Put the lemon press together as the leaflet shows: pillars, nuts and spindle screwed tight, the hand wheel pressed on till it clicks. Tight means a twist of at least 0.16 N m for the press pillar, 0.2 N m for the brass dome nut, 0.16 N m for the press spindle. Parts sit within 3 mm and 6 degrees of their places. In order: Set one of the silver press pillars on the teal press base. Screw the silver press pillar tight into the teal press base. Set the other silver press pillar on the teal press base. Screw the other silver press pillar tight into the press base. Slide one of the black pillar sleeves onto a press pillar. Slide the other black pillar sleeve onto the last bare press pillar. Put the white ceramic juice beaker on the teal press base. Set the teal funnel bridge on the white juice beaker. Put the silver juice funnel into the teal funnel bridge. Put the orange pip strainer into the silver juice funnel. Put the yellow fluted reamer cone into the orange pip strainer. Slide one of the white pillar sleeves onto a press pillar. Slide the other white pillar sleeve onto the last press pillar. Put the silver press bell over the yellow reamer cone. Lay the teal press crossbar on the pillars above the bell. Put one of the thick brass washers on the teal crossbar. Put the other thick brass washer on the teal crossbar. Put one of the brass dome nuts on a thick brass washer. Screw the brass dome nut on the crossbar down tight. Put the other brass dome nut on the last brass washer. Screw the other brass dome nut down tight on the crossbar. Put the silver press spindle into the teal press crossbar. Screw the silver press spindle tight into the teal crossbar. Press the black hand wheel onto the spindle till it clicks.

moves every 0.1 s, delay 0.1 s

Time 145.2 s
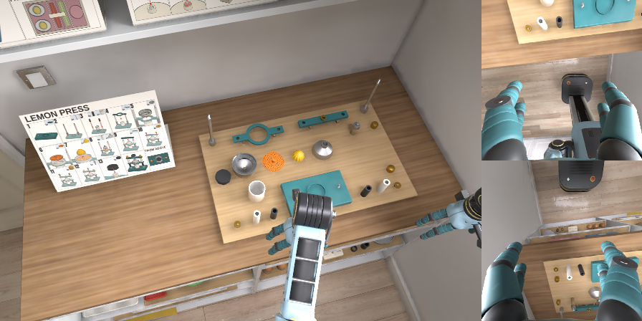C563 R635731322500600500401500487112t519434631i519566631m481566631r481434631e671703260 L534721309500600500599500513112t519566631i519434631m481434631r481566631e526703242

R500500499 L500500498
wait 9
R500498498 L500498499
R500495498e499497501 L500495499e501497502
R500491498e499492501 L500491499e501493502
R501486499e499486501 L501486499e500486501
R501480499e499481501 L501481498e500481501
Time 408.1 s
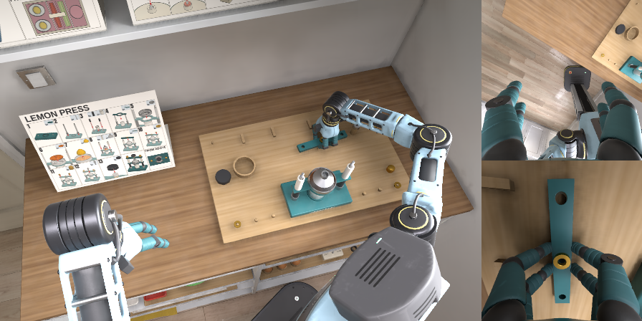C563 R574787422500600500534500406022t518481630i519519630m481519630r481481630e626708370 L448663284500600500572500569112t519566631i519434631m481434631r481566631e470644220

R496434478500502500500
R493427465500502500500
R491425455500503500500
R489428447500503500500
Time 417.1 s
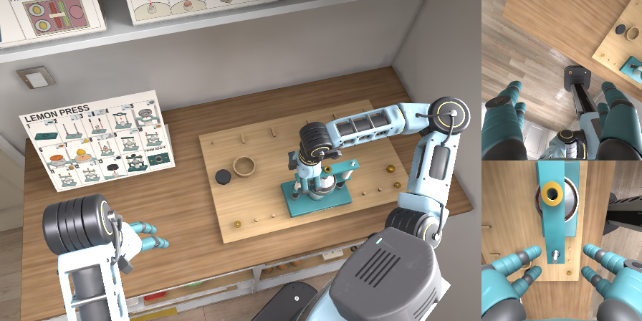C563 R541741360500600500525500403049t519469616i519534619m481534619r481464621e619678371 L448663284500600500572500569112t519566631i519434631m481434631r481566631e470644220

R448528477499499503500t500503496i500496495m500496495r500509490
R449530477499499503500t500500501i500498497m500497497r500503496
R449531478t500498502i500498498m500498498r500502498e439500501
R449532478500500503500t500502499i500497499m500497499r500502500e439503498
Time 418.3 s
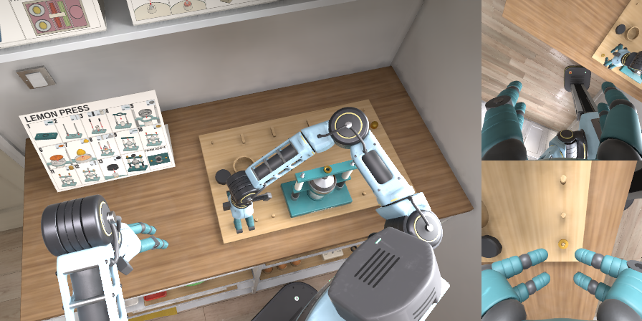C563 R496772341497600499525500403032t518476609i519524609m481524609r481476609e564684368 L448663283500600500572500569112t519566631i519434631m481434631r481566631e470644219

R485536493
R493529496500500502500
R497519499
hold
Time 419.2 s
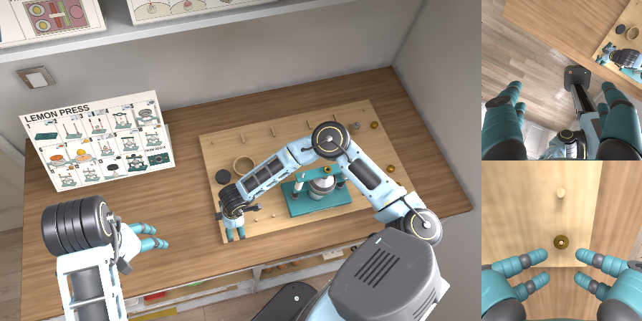C563 R490785339495600499525500403032t518476609i519524609m481524609r481475609e556693364 L448663283500600500572500569112t519566631i519434631m481434631r481566631e470644219

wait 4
R502500501
hold
hold
hold
R503507501
R503513501
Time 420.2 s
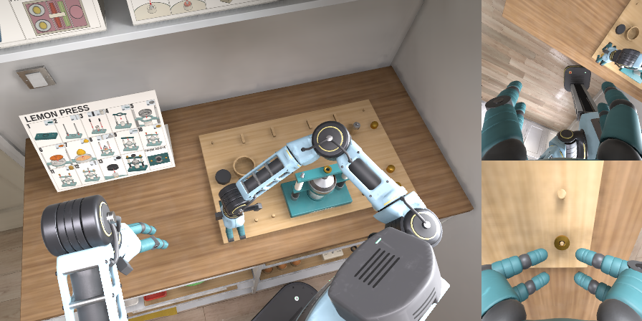C563 R491785339495600499525500403032t518476609i519524609m481524609r481475609e556693364 L448663283500600500572500569112t519566631i519434631m481434631r481566631e470644219

R503517501
R502516500
hold
R501506499
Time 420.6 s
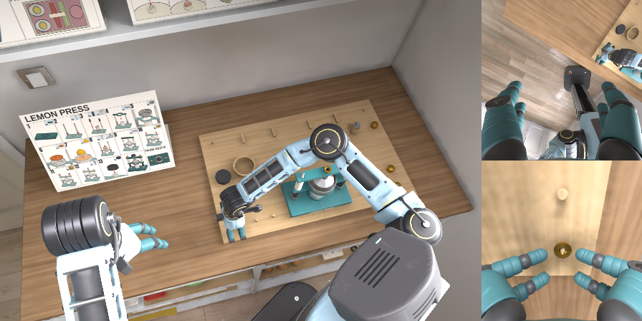C563 R491790340495600499525500403032t518476609i519524609m481524609r481475609e556695364 L448663283500600500572500569112t519566631i519434631m481434631r481566631e470644219

hold
Rt500505500i500495500m500495500r500505500
hold
Rt500505500i500495500m500495500r500505500
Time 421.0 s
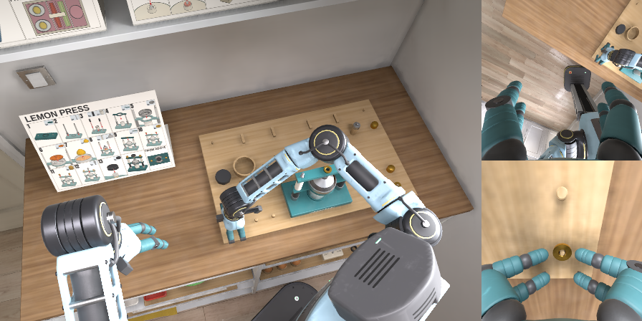C563 R491791339495600499525500403028t518478609i519522609m481523609r481477609e555696364 L448663283500600500572500569112t519566631i519434631m481434631r481566631e470644219

Rt500505500i500495500m500495500r500505500
Rt500505500i500495500m500495500r500505500
Rt500505500i500495500m500495500r500505500
Rt500501500i500501500m500495500r500505500
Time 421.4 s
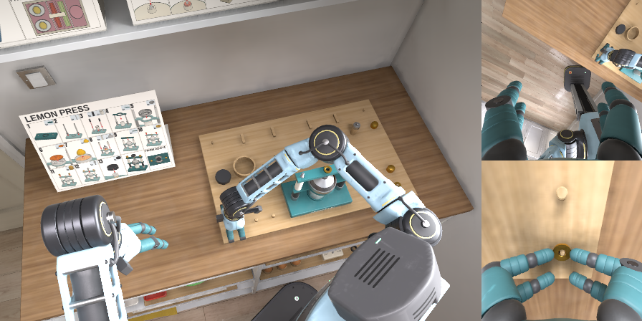C563 R491791339495600499525500403017t518484609i519517609m481517609r481483609e555696364 L448663283500600500572500569112t519566631i519434631m481434631r481566631e470644219

Ri500501500m500495500r500505500
Rm500495500r500505500
Rt500499500m500495500r500505500
Rm500495500r500505500
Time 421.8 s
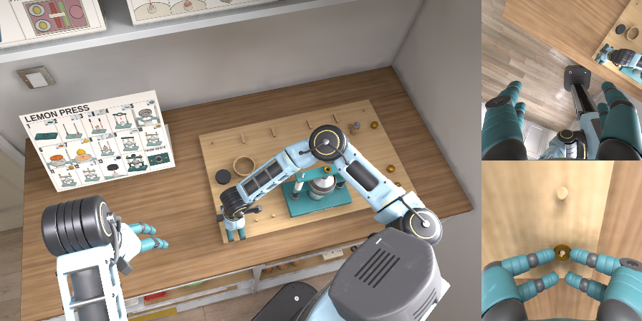C563 R491791339495600499525500403017t518484609i519517609m481511609r481489609e555696364 L448663283500600500572500569112t519566631i519434631m481434631r481566631e470644219

Rm500495500r500505500
Rm500495500r500505500
Rt500502499i500497499m500499499r500501499
Rm500499498r500501498
Rt500503499i500497499
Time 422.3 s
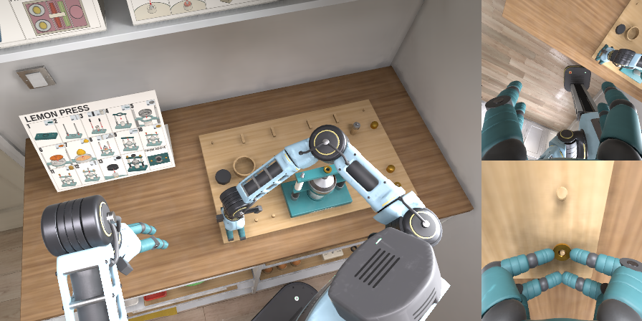C563 R491791339495600499525500403016t518484609i519517609m481507609r481493610e555696364 L448663283500600500572500569112t519566631i519434631m481434631r481566631e470644219

hold
hold
Ri500498499m500498499r500502499
Ri500497499
Rt500502499m500497498r500503498
Ri500496498
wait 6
R501499500
R501496500
R501493500
R502488500
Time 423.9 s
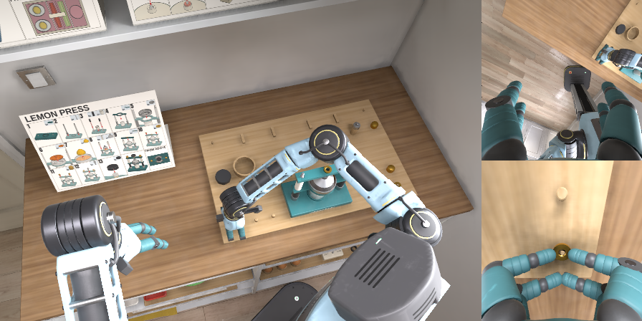C563 R491790339495600499525500403013t518486609i519515608m481506608r481494608e555696364 L448663283500600500572500569112t519566631i519434631m481434631r481566631e470644219

R504483501e504488502
R506478502
R510473504
R514468506
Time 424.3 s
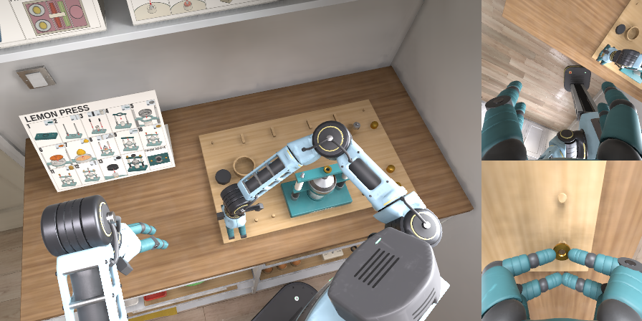C563 R492785340495600499525500403013t518486609i519515608m481506608r481494608e557693364 L448663283500600500572500569112t519566631i519434631m481434631r481566631e470644219

R520464508
R524461510
R528459512
R531458513
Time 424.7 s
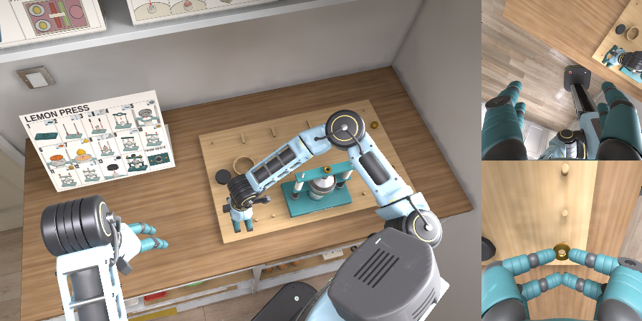C563 R497774342494600499525500403013t518486609i519515608m481506608r481494608e563686368 L448663283500600500572500569112t519566631i519434631m481434631r481566631e470644219

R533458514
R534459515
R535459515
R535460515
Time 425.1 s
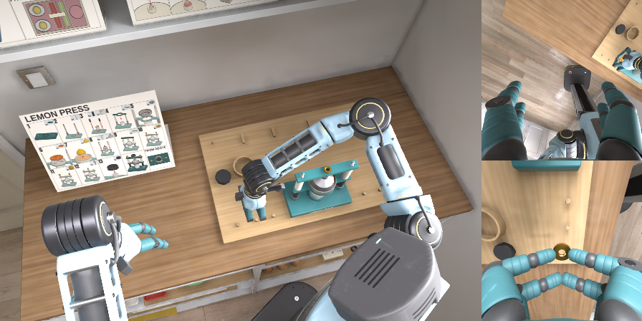C563 R507762347494600499525500403013t518486609i519515608m481506608r481494608e576679371 L448663283500600500572500569112t519566631i519434631m481434631r481566631e470644219

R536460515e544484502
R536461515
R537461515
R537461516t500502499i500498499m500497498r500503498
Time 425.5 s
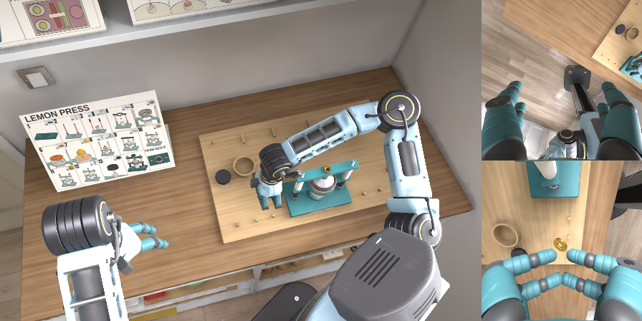C563 R517749352494600499525501403009t518487608i519513607m481506608r481494608e590674373 L448663283500600500572500569112t519566631i519434631m481434631r481566631e470644219

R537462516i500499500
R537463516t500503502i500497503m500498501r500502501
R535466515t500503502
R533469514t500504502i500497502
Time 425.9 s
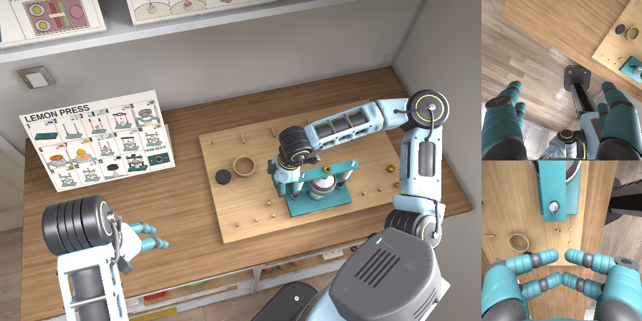C563 R528738357494600499525500403005t518489608i519511608m481506609r481493609e605673372 L448663284500600500572500569112t519566631i519434631m481434631r481566631e470644219

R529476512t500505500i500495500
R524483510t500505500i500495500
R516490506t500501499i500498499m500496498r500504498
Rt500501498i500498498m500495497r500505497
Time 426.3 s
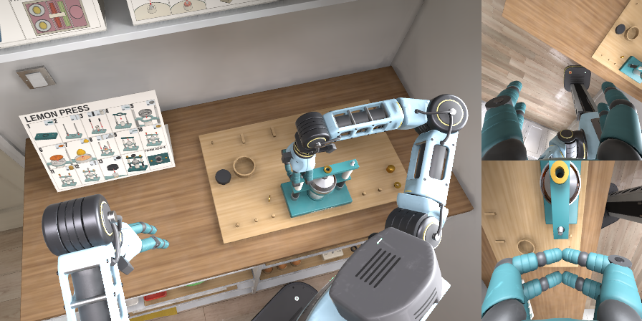C563 R537730361494600499525500403000t518494610i519507610m481506610r481493610e616675371 L448663284500600500572500569112t519566631i519434631m481434631r481566631e470644220

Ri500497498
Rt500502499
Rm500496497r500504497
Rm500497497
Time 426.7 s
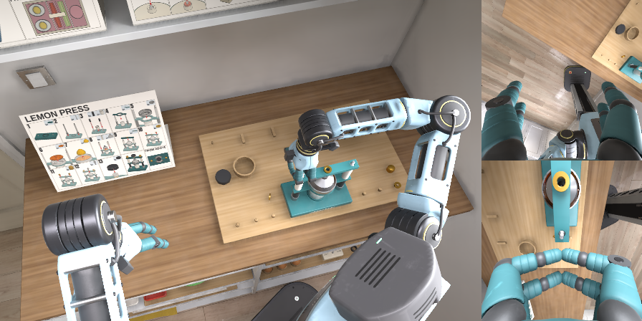C563 R538730362495600499525500403000t518494609i519506609m481506610r481494610e617676370 L448663284500600500572500569112t519566631i519434631m481434631r481566631e470644220

hold
Rt500501499i500498498r500503497
R499500494t500500499i500499499m500498498r500502498
R497500482500499500500t500494500i500506500m500506499r500494499
R493502465500497500500t500485501i500514501m500516500r500484500
